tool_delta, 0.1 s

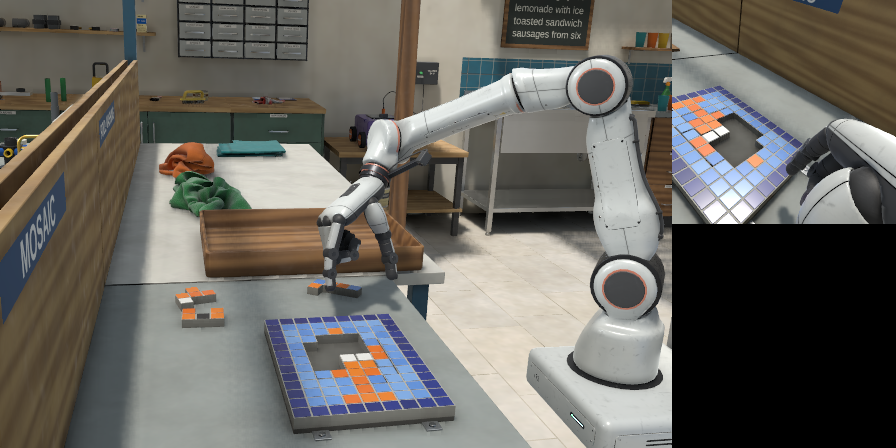R 66 460 1289, 18 94 -30, -83 -2 -55, 83, tips 21 -4 177, 21 137 178, 9 62 105, -14 57 94, -30 55 85. Base. Camera 549, 1 27 96, 100 -4 0

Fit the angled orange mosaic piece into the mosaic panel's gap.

R477486492494497517501t500499500m500500500r500500499l501500499
